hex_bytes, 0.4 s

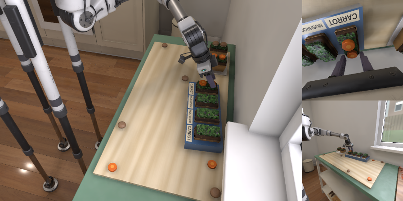R 252 644 747, 46 88 -7, 15 0 99, 40. Base. Camera 1545, 0 71 70, 100 0 0

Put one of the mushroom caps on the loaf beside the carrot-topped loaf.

7BA81F72F7EE81F7F7A2B800800800
